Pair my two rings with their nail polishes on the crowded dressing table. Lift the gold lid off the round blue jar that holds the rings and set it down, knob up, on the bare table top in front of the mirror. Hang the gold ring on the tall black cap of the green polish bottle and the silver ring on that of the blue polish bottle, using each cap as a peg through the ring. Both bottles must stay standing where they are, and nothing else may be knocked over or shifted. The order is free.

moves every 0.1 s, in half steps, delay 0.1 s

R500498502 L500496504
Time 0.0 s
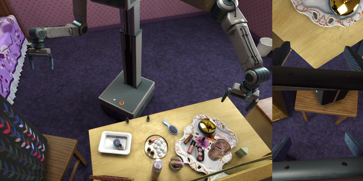C550 R346680444495585448400492498110e387665549 L629681375500600500413500549110e604588454

hold
L498498504500498498500
L497502506500494496500
L497506508499488492500
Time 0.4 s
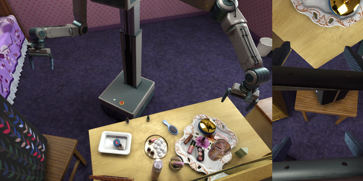C550 R347680444494585448400492498110e388665548 L629681375501600500412501548110e604589454

L497510508499482488500
L497514508498478484500
L493516507496474481500
L491520505494470481500
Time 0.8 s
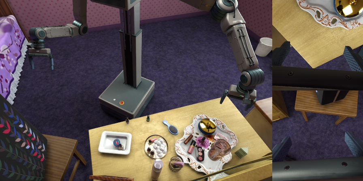C550 R347680444495585448400492498110e388665548 L628684376509600500407508537110e605589455

L490520503490466479500
L486522500486464478500
L482520500480462478500
L476520497474462479500
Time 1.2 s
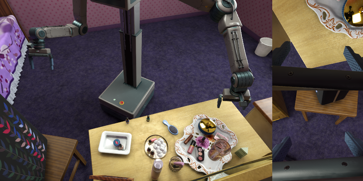C550 R347680444494585448400492498110e388665548 L627688376522598497404522517110e605591457

L471516493470460482500
L463516490467462486500
L457514489463462490500
L451512486460464495500
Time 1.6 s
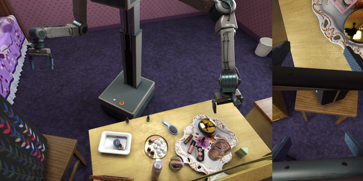C550 R347680444494585448400492498110e388665548 L621692374533593485406532490110e605593459

L447508488458468499500
L443504487459470505500
L439502489459474507500
L437500489462476512500
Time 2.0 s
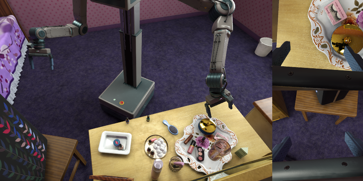C550 R347680444494585448400492498110e388665548 L612694371536588470409526466110e606594462

L439500491464478514500
L442498493468482516500
L448496496472484517500
L454494497476488515500
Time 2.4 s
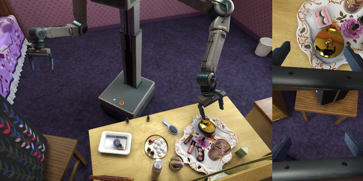C550 R347680444495585448400492498110e388665548 L602694369533584457413510452110e606596464

L462494500482490512500
L472494501487494509500
L482496502493496505500
hold
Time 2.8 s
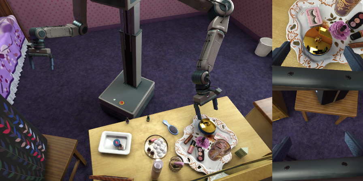C550 R347680444495585448400492498110e388665548 L597694369530582452415501448110e607596465

hold
hold
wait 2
L500494504
L499492506
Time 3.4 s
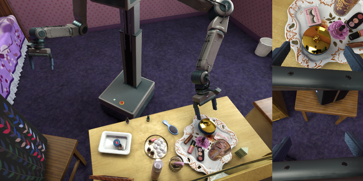C550 R347680444495585448400492498110e388665548 L596694369530582452415500447110e607597465

hold
hold
hold
hold
R500506504e500508500 L500502502e500508500
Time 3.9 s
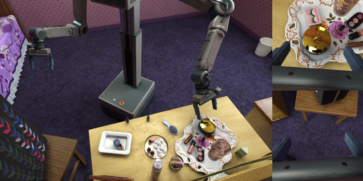C550 R347680444495585448400492498110e388665548 L596693369530582452415500447110e607595465

R500518504e500522500 L500516502e500522500
R500532504e500534500 L500530502e500536500
R498536502e500538498 L500534504e500538500
R498526502e500528498 L500524502e500528500
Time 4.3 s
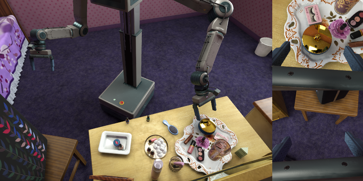C550 R347684445495585448400492498110e388670549 L596698369530582452415500447110e607600465

hold
R500500502
hold
hold
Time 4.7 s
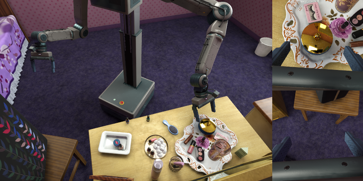C550 R346686444494585448400492498110e387671548 L596699369530582452415500447110e607601464

hold
L505502493498500500461
L512506483498500500460
L517512476498500502460
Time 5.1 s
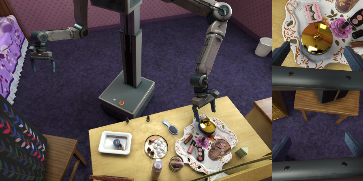C550 R346686444495585448400492498110e388671548 L597700368530582451415500447109e606604465

L519516474
L517520476498500500460
L515524478500500500466
L512526481
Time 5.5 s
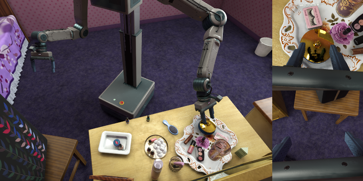C550 R347686444495585448400492498110e388671548 L600704364530582451415500447036e603613467

L510526485
L505518491
hold
hold
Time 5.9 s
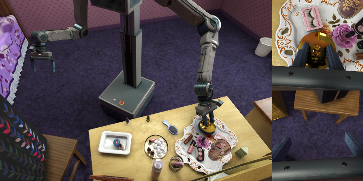C550 R347686444495585448400492498110e388671548 L602708361530582451415500447036e600620467

L500496504498500500464
hold
hold
hold
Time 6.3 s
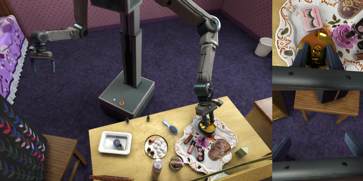C550 R346686444494585448400492498110e388671548 L602708361530582451415499448036e600620467

hold
hold
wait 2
L500478502
L500458502
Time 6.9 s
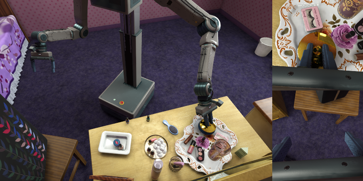C550 R347686444495585448400492498110e388671548 L602708361530582451415499448019e600619467

L500442502
L500438504
L498454504
hold
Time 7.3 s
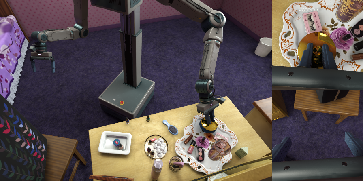C550 R347686444494585448400492498110e387671548 L602700361530582451415499447019e604607464

hold
hold
L475478503500506500500
L447460504500510500500
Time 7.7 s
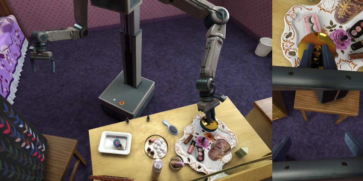C550 R347686444494585448400492498110e387671548 L602698361530582451415499448019e605606464

L413436506500516500500
L392426510500520500500
L376424508500524500500
R502498500498498500500 L370430509500526500500
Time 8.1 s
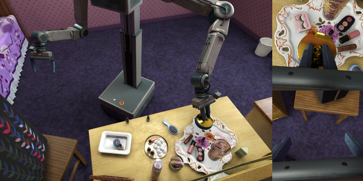C550 R347686444494585448400492498110e387671548 L588689362525582448410499456019e606592457

R518498482491492495500 L364442508500526500500
R537496462483484490500 L362454510500528500500
R553496446478476485500 L358470510498530500500
R560496439474472485500 L356480509498532500500
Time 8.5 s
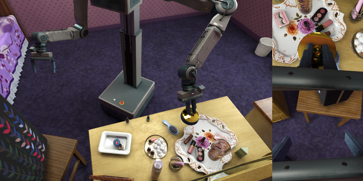C550 R350686440500582443400495492110e389672547 L565680363517582446405500470019e605599458

R562496437472472483500 L354488509498532500500
R560496437472472483500 L352490509500532500500
R560494439472472483500 L350492509500532500500
R560494439472474485500 L350494511500532500500
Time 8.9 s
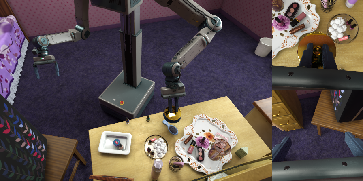C550 R360685429518572433403502476110e392672542 L541679364507582443401500488019e594627464

R562494439474474485500 L352494511498530502500
R562494439474474485500 L352494511498530502500
R564494439474472483500 L354494511498530502500
R562494439472472483500 L354494511500532500500
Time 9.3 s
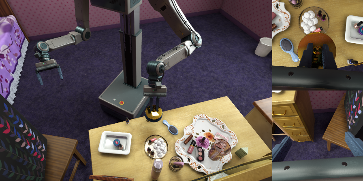C550 R371685418535559427408506461110e395671535 L516679365497582443400500506019e572650465

R562492439472472483500 L354494511500532500500
R561492441472472485500 L352492511500532500500
R561490441472472485500 L352492513500530502500
R561492443472472485500 L353492513500530502500
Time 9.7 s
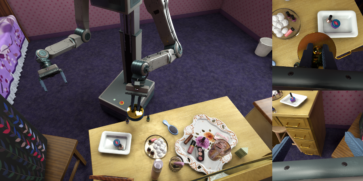C550 R381684408552543426416507445110e396668526 L491678366486582444403500524019e547663466

R561492445472472483500 L353494513500530500500
R558492448472472483500 L353494513498532500500
R556490448474474483500 L353494513498532500500
R556492448476476485500 L355492513500532500500
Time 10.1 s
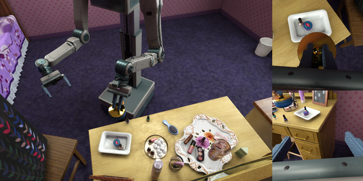C550 R392684398567525430427504432110e396664515 L467678368477582448409500541019e521669468

R559494446479480488500 L355492513500530500500
R563496447483484490500 L355492513500530500500
R564500449491490495500 L355494513500530502500
R564502449 L361494514500530502500
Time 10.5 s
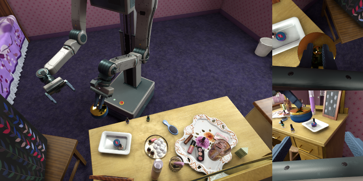C550 R402683388576511436436501423110e396657503 L442678370468582453418500557019e498668468

R564504451498498500500 L378494514500526502500
R564504451 L402492513498522500500
R564504453 L439492509
R562504455
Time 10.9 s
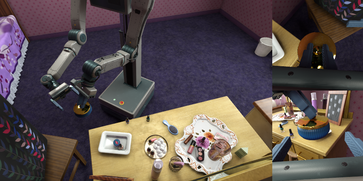C550 R412684379577510437437500422110e400652495 L422678371461582458427500568019e484664469

R555504458
R548502465
R533500478
hold
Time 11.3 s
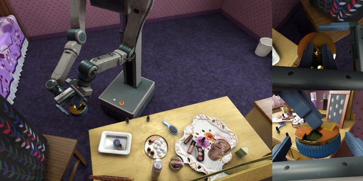C550 R421686372577510437437500422110e401646487 L420678371460582458428500569019e483664469

hold
R500496504500500500460
R499496506500500500460
R502496504500500500460
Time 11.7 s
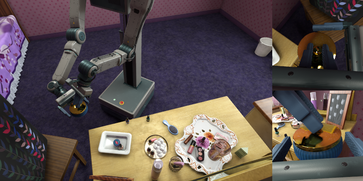C550 R423686371577510437437500422110e401645487 L420678371460582458428500569019e483664469

hold
hold
R500496504500500500460
R500496504500500500490
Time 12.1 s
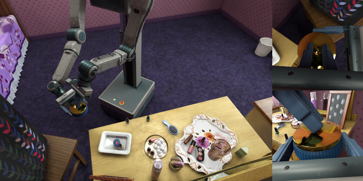C550 R423686371577510437437500422091e401645487 L420678371461582458428500569019e483664469

R500496504500500500490
R500496504500500500490
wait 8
R502494504
R501492506 L502496502
hold
R501492506
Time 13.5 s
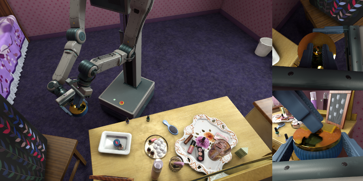C550 R423686371577510437437500422091e402646487 L420677372460582459428500569019e483664469

L502498500500500500500
hold
hold
hold
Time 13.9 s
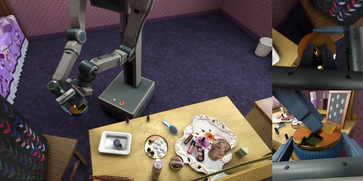C550 R423686371577511437437501423091e402646488 L420677372460582459428499569019e483664468

L500492500
L500488500
L500482500
L500476502
L500464502
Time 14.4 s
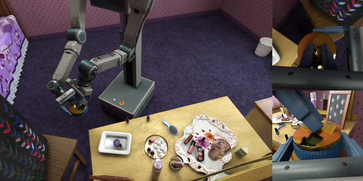C550 R423685371577510437437500422091e402646488 L420677371460582459428500569019e483664468

L500452502
L500442502
L500442502
L502464504
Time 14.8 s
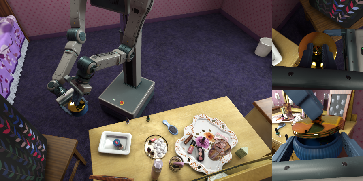C550 R423686371577510437437500422091e402646488 L420669371460582459428500569018e481663466

hold
hold
hold
L530496503500494500500
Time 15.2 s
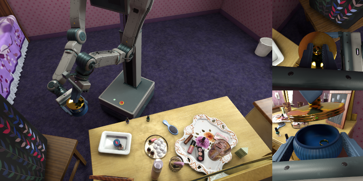C550 R423686371577510437437500422091e402646488 L420666371460582459428500569018e481662465

L562496505500486498500
L600498506500478498500
L622500508500472498500
L636502508500468498500
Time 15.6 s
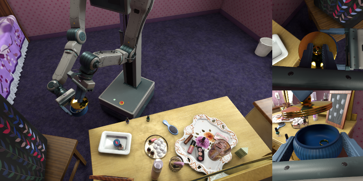C550 R422685371577510437437500422091e402646488 L431666372464582456423500563018e490665466

L638506508502468498500
L638512508502468498500
L638518508502468498500
L638524508502468498500
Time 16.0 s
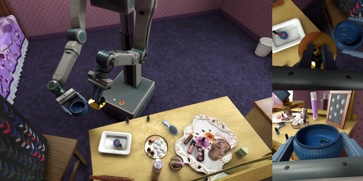C550 R423685371577510437437500422091e402646488 L454668373474583451412501548018e511669467

L636528508500470498500
L634532510500470496500
R500494504 L632536509500470496500
L632538509502470498500
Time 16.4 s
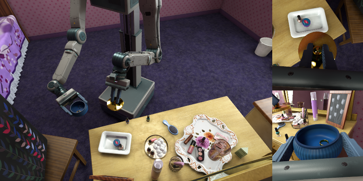C550 R423685371577510437437500422091e402646488 L477673374484584447405501531018e535668469

L632540509502470498500
L634540510502472498500
L634540510500472498500
L632538509500472498500
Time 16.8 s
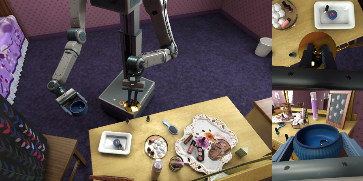C550 R423685371577510437437500422091e402646488 L499681375494584447401502514018e561659471

L632538511500470498500
L632538511502470496500
L632540511502470496500
L632540511502470498500
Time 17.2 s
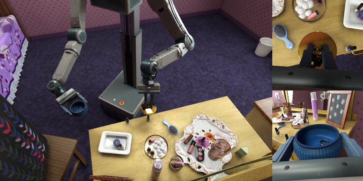C550 R423685371577510437437500422091e402646488 L522688376504585447400503497018e581646473

L632540511500470498500
L632544511500470498500
L628550511500470498500
L615564511500478498500
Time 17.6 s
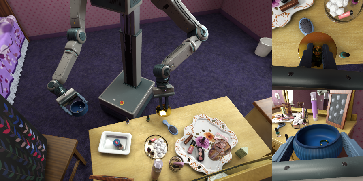C550 R423685371577510437437500422091e402646488 L544696377514585449402504480018e594632474

L602576510
L579582509
L558576507
L534564506
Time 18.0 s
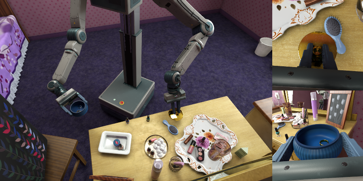C550 R423685371577510437437500422091e402646488 L561709378518585451404505473018e596631477

L518548504500500500518
L506528503
hold
L500500502
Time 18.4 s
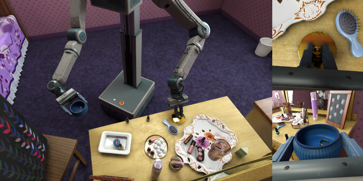C550 R423685371577510437437500422091e402646488 L564717379518585451404505473018e593635480

hold
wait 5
L498494502
hold
hold
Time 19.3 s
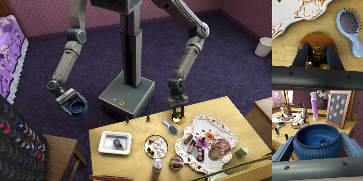C550 R423685371577510437437500422091e402646488 L564717378518585451404505473036e593635480

hold
L494468503
L484440502500504500500
L456414501500516500500
L426408499498526502500
